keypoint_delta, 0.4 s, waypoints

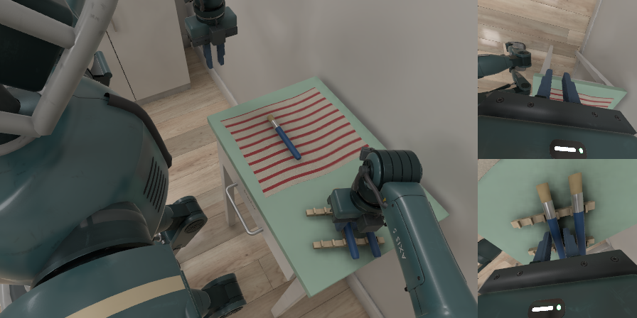R 217 566 210, 1 100 -1, 100 -1 6, 24. L -65 482 618, 1 100 1, 90 -1 43, 21. Base. Camera 705, -1 84 55, 100 1 0

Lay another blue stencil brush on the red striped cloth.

R500500500512500501488500499 L500500500 B500500500
